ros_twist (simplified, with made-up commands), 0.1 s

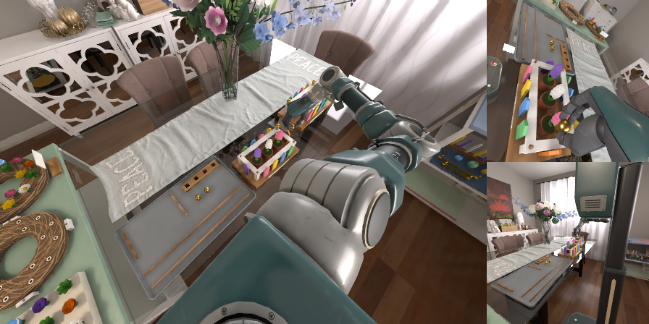R 285 -566 202, -1 1 -100, 55 83 0, 16, tips 15 31 124, 25 62 126, 6 63 125, -10 43 56, -22 42 51. Base. Head -46 60. Camera 97 -55 755, 34 -35 -87, -72 -69 0

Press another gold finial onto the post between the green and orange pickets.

twist: {linear: {x: -0.062, y: -0.048, z: -0.132}, angular: {x: 0.00, y: 0.00, z: 0.00}}
gripper: {position: 0.001}
thumb: {thumb_x: 0.000, thumb_y: 0.000, thumb_z: 0.000}
index: {index_x: 0.000, index_y: 0.000, index_z: 0.000}
middle: {middle_x: 0.000, middle_y: 0.000, middle_z: 0.000}
ring: {ring_x: 0.000, ring_y: 0.000, ring_z: 0.000}
little: {little_x: 0.000, little_y: 0.000, little_z: 0.000}
cmd_vel: {linear: {x: 0.000, y: 0.000}, angular: {z: 0.00}}
head: {pan: 0.00, tilt: 0.00}
